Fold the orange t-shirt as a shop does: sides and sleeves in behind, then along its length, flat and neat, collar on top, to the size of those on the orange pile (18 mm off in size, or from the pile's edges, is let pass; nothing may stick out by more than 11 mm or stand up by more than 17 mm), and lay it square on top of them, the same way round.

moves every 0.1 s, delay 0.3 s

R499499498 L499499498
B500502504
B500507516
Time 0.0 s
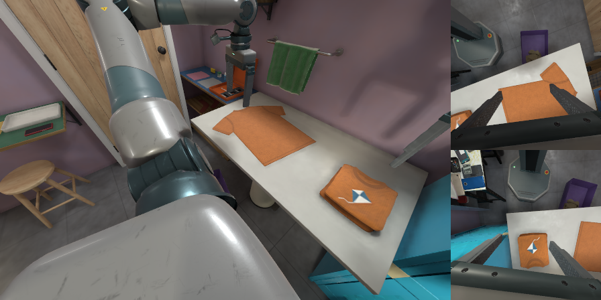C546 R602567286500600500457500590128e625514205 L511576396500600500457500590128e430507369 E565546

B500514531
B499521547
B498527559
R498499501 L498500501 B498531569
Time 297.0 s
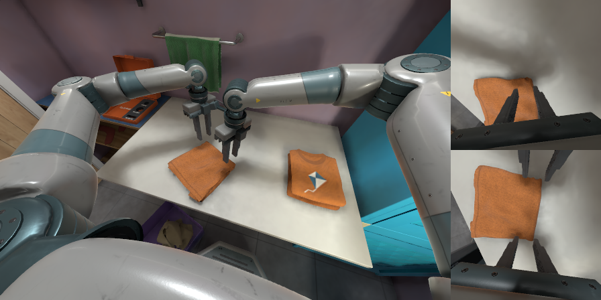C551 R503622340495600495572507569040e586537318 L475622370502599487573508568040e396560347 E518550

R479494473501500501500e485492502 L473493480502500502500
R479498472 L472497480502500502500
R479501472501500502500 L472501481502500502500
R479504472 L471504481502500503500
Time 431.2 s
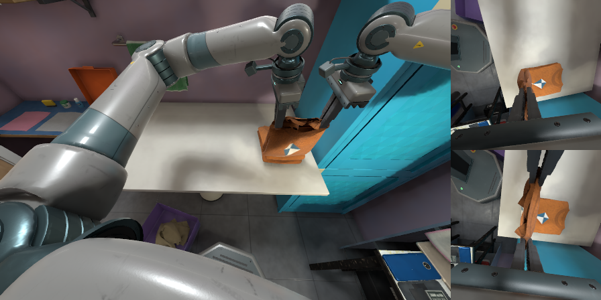C550 R582586348508599511500489599005e637524281 L545586349518598512501488599007e453542358 E518550

R505499497 L505499496
R503499498 L502499497500499500500
hold
L499499499
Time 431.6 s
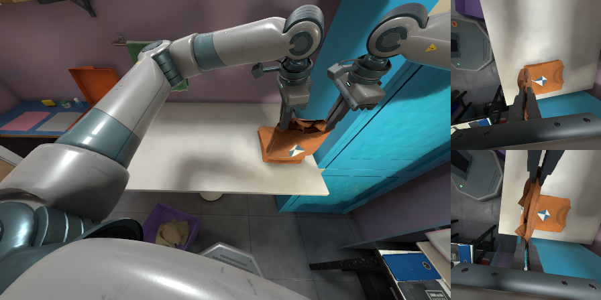C550 R586586347508599512499488599005e640524278 L549586347518598512500488599007e457542358 E518550

R499499499
hold
hold
hold
hold
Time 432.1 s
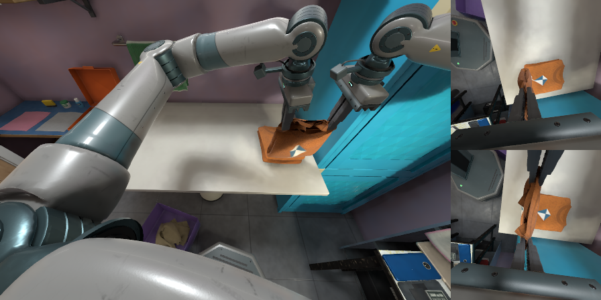C550 R587586347508599512499488599005e641525277 L550586346518598512499488599007e458542358 E518550

R497499499 L497499499
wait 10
R499501499 L499501499501499499500
R499503499501500499500 L499504499
R500506499 L499507499
R500507499 L499508499
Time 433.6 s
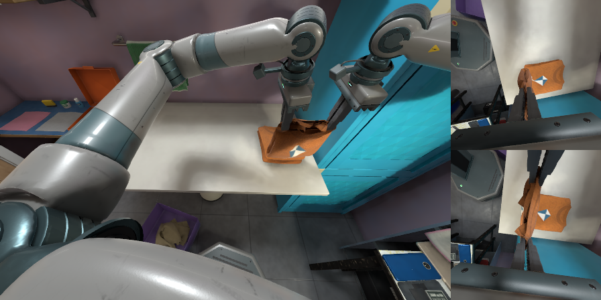C550 R587586347508599512499488599005e640525277 L549586346518598512499488599007e458542358 E518550

R500509500 L500509500
R500509502 L500509501
R500509504 L500509503500500499500
R500509506 L500509506
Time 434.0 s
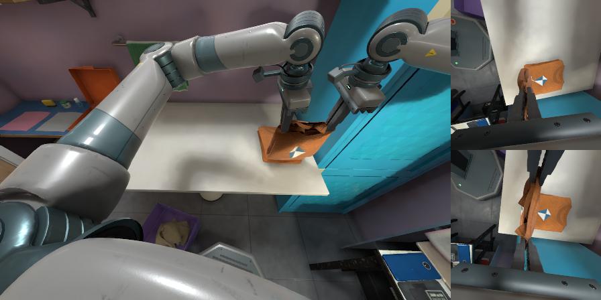C550 R587588346508599512499488599005e641525277 L549588346519597513499487599007e457543358 E518550

R500508509500499499500 L499508510
R500507512e493502510 L499507513
R500505516 L499505516
R500504518500500499500 L499504518
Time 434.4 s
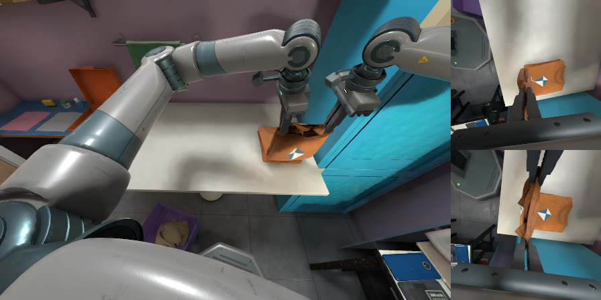C550 R587591348508599512499488599005e641527278 L550591347519597513499487599007e457545358 E518550

R500503520 L499504519
R500504520 L499504520
R499504520 L499504520
R499505520 L499504521
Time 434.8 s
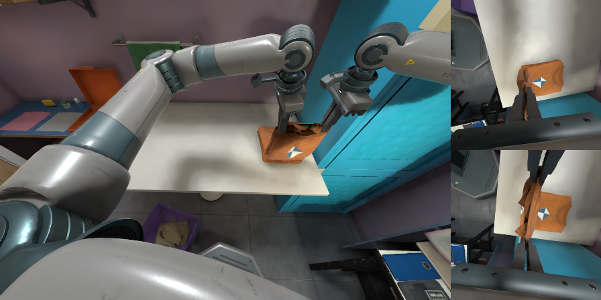C550 R588594352509599512499488599005e639528281 L550594352519597513499487599007e456547358 E518550

R499505520 L499505521
R499506521 L499506521500500499500
R500506521501500499500 L499507521
R500507522 L499507521
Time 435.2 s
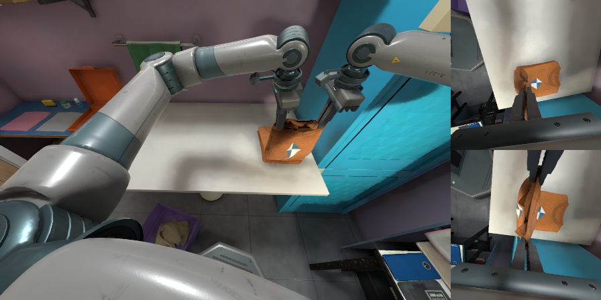C550 R588595359509599512499488599005e636529285 L550595358519597513499487599007e455548359 E518550

R500508522 L499508521
R500510522501500499500 L500508522501499499500
R499511521 L500510522
R499511521 L499511522
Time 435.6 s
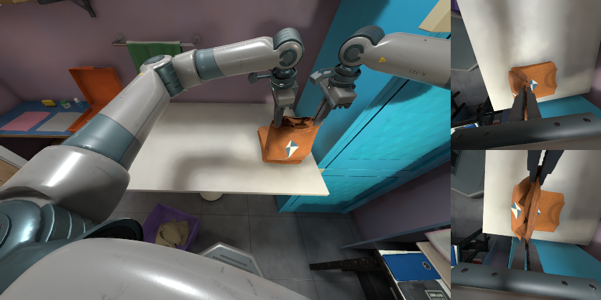C550 R588598365509599512499488599005e632531289 L550598365520597512499488599007e454550359 E518550

R499511522502500499500 L498512522501500500500
R499512522 L498513521502500500500
R499514521 L499513521
R499514520 L499514520
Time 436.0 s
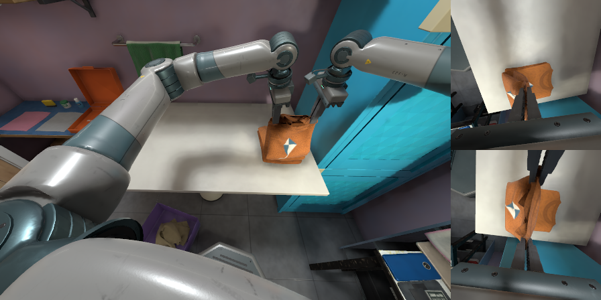C551 R588601372510599512499488599005e629533293 L550601372520597513499487599007e453552359 E518550

R500515519 L499514520
R500515519502500499500 L499515519501500499500
R499516518 L499515518e502506500
R499515517e486511512 L499516517
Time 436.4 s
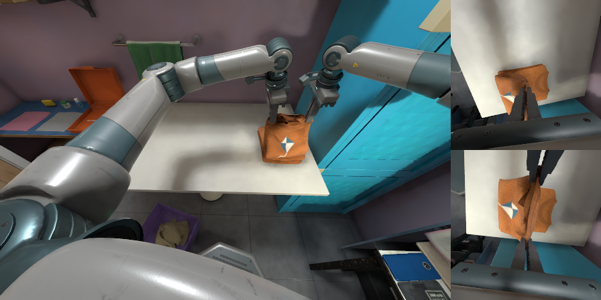C551 R588606379510599513499487599005e625536297 L550606379520597514499486599007e453555359 E518550

R499516515e487509510 L499515515
R499515514501499500500e487510511 L499515514502499500500
R500516513 L499516513
R499516512 L499516512
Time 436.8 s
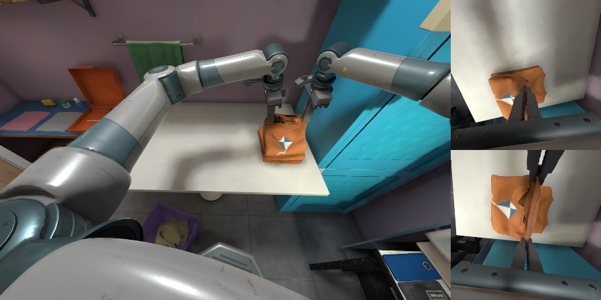C551 R588610385511598514499486599005e621539300 L550610385521597514499486599007e453557358 E518550

R500516511502500500500 L499516511
R500516509 L499515510
R500515508 L499515509501500500500
R499514507 L499514507
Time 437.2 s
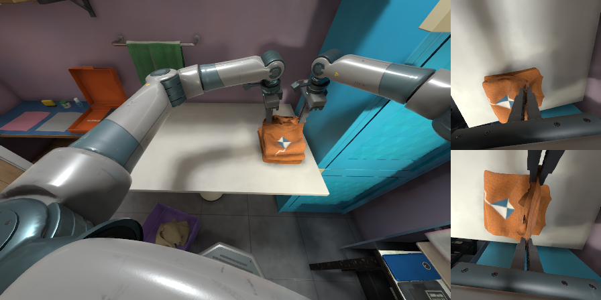C551 R588616390511598515499485599005e618542303 L550616390521597515499484599007e454559358 E518550

R499513506 L499513506
R499513506 L499512506
R500511505501500500500 L499511506501499500500
R500510505 L500510505
